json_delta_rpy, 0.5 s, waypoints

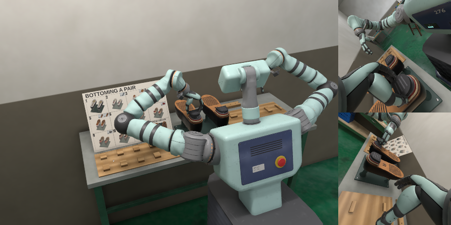R 437 -225 227, 0 0 -100, 57 82 0, 81, tips 12 -10 103, 18 88 104, 3 89 105. L 406 107 198, 0 1 -100, -1 100 1, 44, tips 13 -8 104, 17 -65 105, 3 -65 105. Base. Camera -710 601 913, 82 -27 -51, -33 -94 -4

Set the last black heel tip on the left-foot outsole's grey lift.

{"right": {"position": {"x": -0.2, "y": 0.7, "z": 0.2}, "thumb": {"thumb_x": 0.1, "thumb_y": 0.0, "thumb_z": 0.0}, "middle": {"middle_x": -0.1, "middle_y": 0.0, "middle_z": 0.0}}, "left": {"position": {"x": -1.0, "y": -5.1, "z": -5.0}, "rotation": {"roll": -0.5, "pitch": -0.1, "yaw": 0.0}, "grip": 0.36, "thumb": {"thumb_x": 1.2, "thumb_y": -22.4, "thumb_z": -3.1}, "index": {"index_x": 0.0, "index_y": 12.9, "index_z": -2.5}, "middle": {"middle_x": 0.4, "middle_y": 7.9, "middle_z": -1.5}}, "base": {"forward": 0.1, "left": 0.1, "turn_left": 0.0}}
